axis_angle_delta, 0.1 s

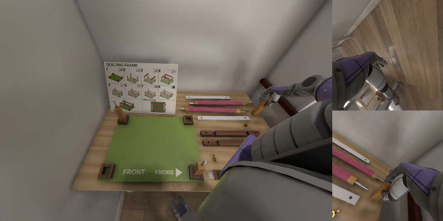R 117 -771 869, 0 0 -100, 72 -69 0, 27, tips 15 22 125, 24 65 126, 6 64 126, -10 40 66. L -195 246 483, -65 -65 -40, 31 -70 64, 96, tips 15 12 123, 21 -106 124, 4 -106 125, -13 -107 122. Base. Head -40 50. Camera 140 -50 1325, 49 -42 -76, -64 -76 0

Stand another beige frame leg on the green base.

right position: 0.0 0.0 0.0; gripper: 1.0; thumb: 0.0 0.5 0.0; index: 0.0 -0.6 0.0; middle: 0.0 -0.3 0.0; ring: 0.0 0.0 0.0
left position: 0.0 0.0 0.0; rotation: 0.00 -0.17 -0.99 0.1
base: 0.0 0.0 0.0
